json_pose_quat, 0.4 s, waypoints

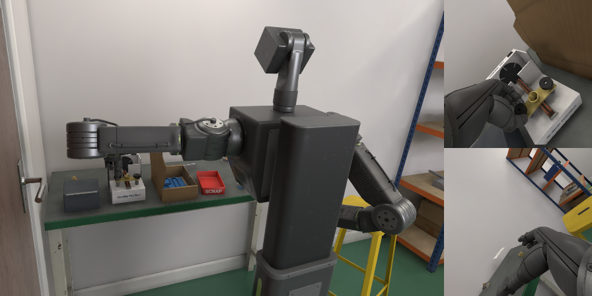R 289 -261 90, 96 28 5, 28 -96 4, 81, tips 13 -10 103, 18 89 104, 3 90 105, -11 90 102, -24 88 86. L 480 407 100, -2 0 -100, -98 17 2, 16, tips 12 -26 104, 20 -54 105, 5 -55 105, -9 -34 52, -17 -33 47. Base. Camera -693 540 653, 85 -41 -34, -40 -91 8
{"right": {"position": [0.289, -0.261, 0.090], "rotation": [0.087, -0.679, -0.111, -0.721], "gripper": 0.081, "thumb": [0.013, -0.010, 0.103], "index": [0.018, 0.089, 0.104], "middle": [0.003, 0.090, 0.105], "ring": [-0.011, 0.090, 0.102], "little": [-0.024, 0.088, 0.086]}, "left": {"position": [0.480, 0.407, 0.100], "rotation": [0.009, 0.643, -0.766, -0.006], "gripper": 0.016, "thumb": [0.012, -0.026, 0.104], "index": [0.020, -0.054, 0.105], "middle": [0.005, -0.055, 0.105], "ring": [-0.009, -0.034, 0.052], "little": [-0.017, -0.033, 0.047]}, "base": [0.000, 0.000, 0.000]}

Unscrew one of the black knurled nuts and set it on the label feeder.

{"right": {"position": [0.288, -0.261, 0.090], "rotation": [0.087, -0.678, -0.111, -0.722]}, "left": {"position": [0.481, 0.407, 0.106], "rotation": [0.004, 0.904, -0.428, -0.001], "gripper": 0.001, "thumb": [0.016, -0.047, 0.095], "index": [0.018, -0.044, 0.101], "middle": [0.005, -0.043, 0.100], "ring": [-0.009, -0.033, 0.049], "little": [-0.018, -0.033, 0.045]}}
